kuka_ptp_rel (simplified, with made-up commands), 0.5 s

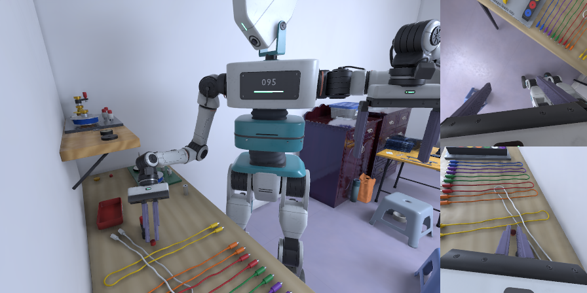R joints -6 16 19 104 47 -73 134, 474 -319 36, 58 34 -74, 52 -86 0, 16. L joints 99 72 -79 123 -76 105 -127, 350 311 318, 0 0 -100, 0 -100 0, 128. Torso joints 389. Base. Camera 935 51 515, -91 -27 -32, -28 96 -3

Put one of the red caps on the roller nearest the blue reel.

R: PTP_REL {A1 -14.70, A2 3.91, A3 12.76, A4 7.39, A5 15.67, A6 -5.50, A7 -11.19}
R: GRIP(9.1)
